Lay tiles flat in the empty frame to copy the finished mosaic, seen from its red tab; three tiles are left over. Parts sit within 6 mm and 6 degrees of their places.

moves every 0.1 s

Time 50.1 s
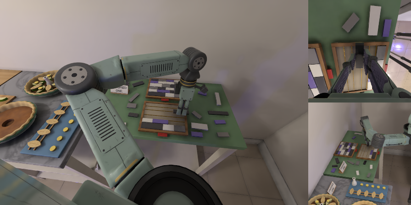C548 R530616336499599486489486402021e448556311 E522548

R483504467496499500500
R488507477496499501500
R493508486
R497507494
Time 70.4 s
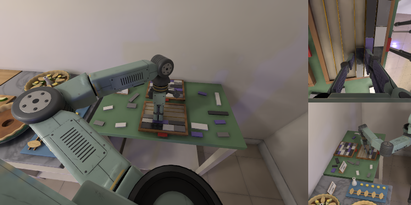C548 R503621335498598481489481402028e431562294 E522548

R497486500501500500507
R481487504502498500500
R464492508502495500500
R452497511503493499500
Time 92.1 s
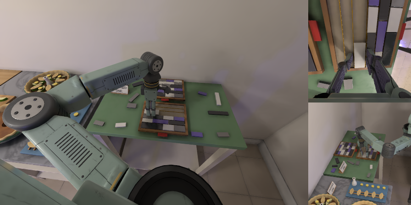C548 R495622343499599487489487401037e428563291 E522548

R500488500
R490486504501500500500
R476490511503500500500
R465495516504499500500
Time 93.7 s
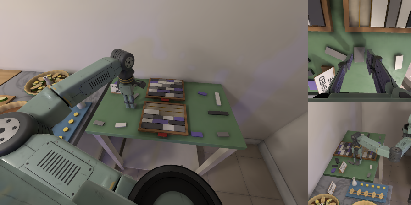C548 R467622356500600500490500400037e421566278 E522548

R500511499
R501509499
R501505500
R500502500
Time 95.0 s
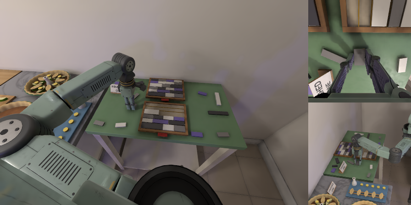C548 R467625356500600500489500401030e421568278 E522548

R500495500500500500504
R500485500
R508479497499500500500
R523478493498500500500
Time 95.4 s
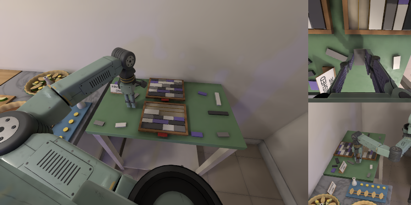C548 R470619355500600499490499401030e421565279 E522548

R538482488497500500500
R547491485496500500500
R551498484496500500500
R552501484496501500500
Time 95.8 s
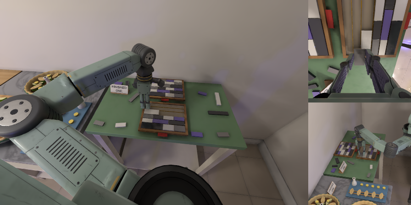C548 R490615348499600494489494401030e426561287 E522548

R550501484496501500500
R548502484495500500500
R540504487496500500500
R528507491497500500500
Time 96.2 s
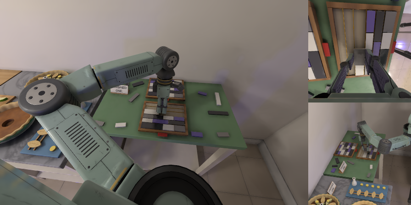C548 R509617342498599488489488401030e434558298 E522548

R515508496
R506507499
R501504500
R500501500
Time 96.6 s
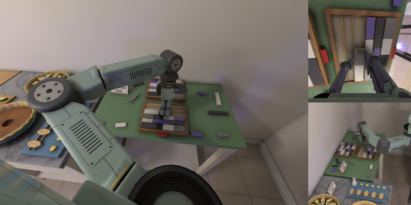C548 R512619341498599487489487401030e436560301 E522548

hold
R500500500
hold
R499502500
R499504500
R499506500
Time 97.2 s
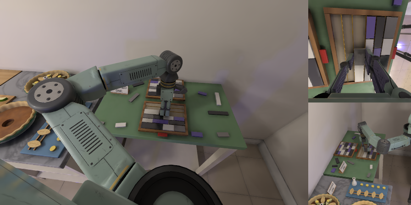C548 R512620341498599487489487401030e436560301 E522548

R499506500
R499504500
R499502501
hold
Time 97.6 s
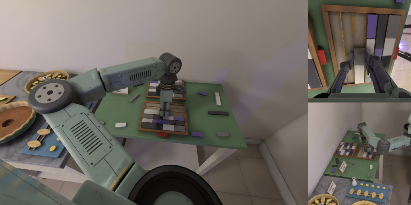C548 R511622341498599487489487401030e436561301 E522548

hold
R500500501500500500510
R500500501500500500507
hold
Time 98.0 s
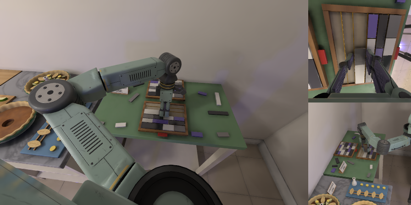C548 R511622342498599487489487401037e436561301 E522548

hold
R500499499
R500493499
R498486502500499500507
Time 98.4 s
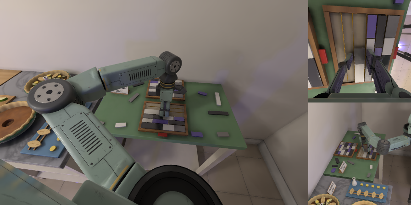C548 R511620342498599487489487401037e436560301 E522548

R490487514500497500500
R480492528501494500500
R474497537502492500500
R472499539503490500500
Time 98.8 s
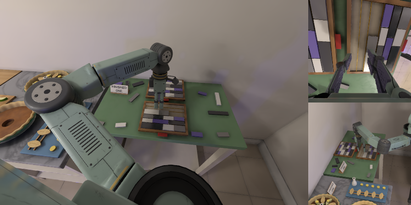C548 R502617354500599489499489401044e436559300 E522548

R471500540503489500500
R470500541503489500500
R471501540503490501500
R471501540503490501500
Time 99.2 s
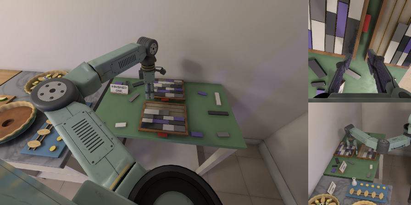C548 R490617371501600492514492401044e437560302 E522548

R471500540503490501500
R471500541503489501500
R471500541503489501500
R471501540503490501500
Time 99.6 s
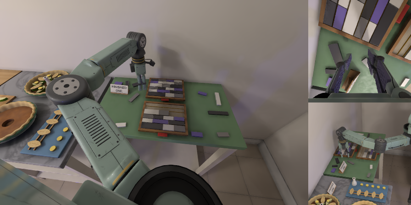C548 R477617389502600496530495405044e441562307 E522548

R473503537503490501500
R477504534503490502500
R483508525503492502500
R490511515503494501500
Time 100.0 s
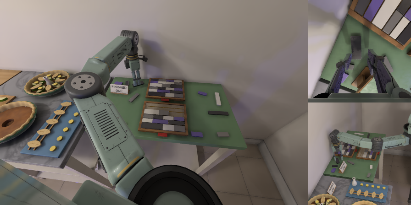C548 R468619401500600499542499409044e448564313 E522548

R495510507502496501500
R499506503
hold
R500501500
